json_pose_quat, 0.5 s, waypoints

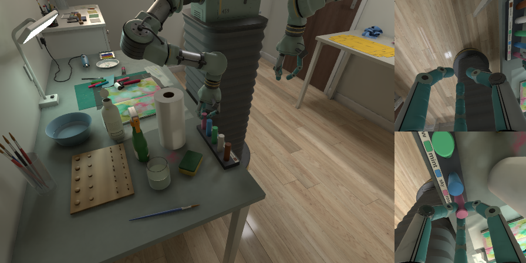R 328 -233 90, -9 -11 -99, -67 -73 14, 15, tips 0 -13 144, 13 10 145, -14 10 145. L 428 44 270, -1 0 -100, 24 -97 0, 28, tips 0 22 147, 19 -11 147, -19 -11 146. Base. Camera 1022 -570 648, -70 30 -64, 40 92 0
{"right": {"position": [0.328, -0.233, 0.090], "rotation": [0.070, 0.929, -0.363, -0.021], "gripper": 0.015, "thumb": [0.000, -0.013, 0.144], "index": [0.013, 0.010, 0.145], "middle": [-0.014, 0.010, 0.145]}, "left": {"position": [0.428, 0.044, 0.270], "rotation": [0.001, -0.993, -0.121, 0.003], "gripper": 0.028, "thumb": [0.000, 0.022, 0.147], "index": [0.019, -0.011, 0.147], "middle": [-0.019, -0.011, 0.146]}, "base": [0.000, 0.000, 0.000]}

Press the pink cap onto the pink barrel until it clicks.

{"right": {"position": [0.327, -0.236, 0.094], "rotation": [0.070, 0.929, -0.362, -0.023], "gripper": 0.006, "thumb": [0.000, -0.013, 0.143], "index": [0.013, 0.010, 0.146], "middle": [-0.014, 0.011, 0.145]}, "left": {"position": [0.429, 0.043, 0.270], "rotation": [0.002, -0.993, -0.121, 0.004], "index": [0.020, -0.011, 0.146]}}
